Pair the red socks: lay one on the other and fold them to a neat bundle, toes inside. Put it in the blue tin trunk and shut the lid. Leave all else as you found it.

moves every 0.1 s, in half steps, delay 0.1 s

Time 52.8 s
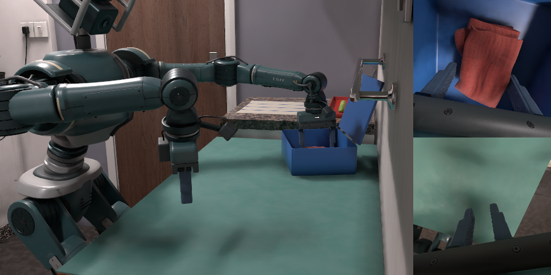C514 R487583460499598521509521403026e412535451 L583605605507600500400507504080e514544643

L504414500507526475500
L506418502511534470500e489450541
L510422502515542465500
L513428500519548460500
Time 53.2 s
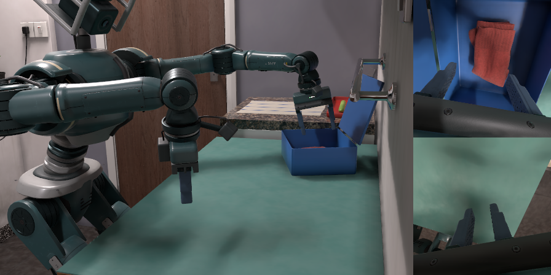C514 R487583460499598521509521403026e412535451 L584588605524597502405522522080e512534651

L513432500522550457500
L515432499524550458490
L522434500529548457500
L528438500533544457500
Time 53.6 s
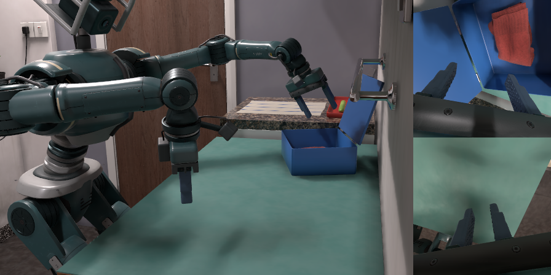C514 R487583460499598521509521403026e412535451 L586573605552586503429541557074e509528660

L532440501538540456500
L534440500542536456500
L539442500542534456500
L541442498543532454500
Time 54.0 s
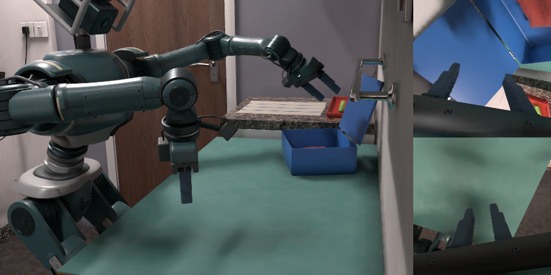C514 R487583460499598521509521403026e412535451 L593560605576565503464538585070e507524664

L545440500542528452500
L548442499540522451500
L549450499537516452500
L548458499533512457500
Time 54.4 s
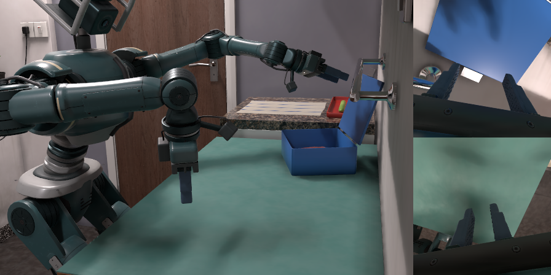C514 R487583460499598521509521403026e412535451 L602548605594535501492518598070e506523665

L537470499523508468500
L523478500512504479500
L509490499506502489500
hold
